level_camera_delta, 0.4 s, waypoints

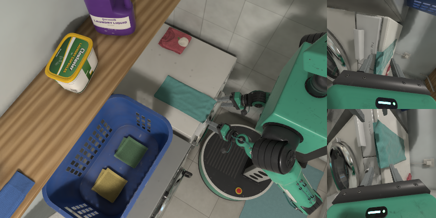R 309 1379 578, -84 53 14, -49 -84 24, 48. L 233 1385 445, -74 38 55, -33 -92 20, 54. Base. Camera 1403, -2 93 36, 100 2 0

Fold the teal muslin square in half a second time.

R487511504500500500500 L490511506500500500503 B500501500
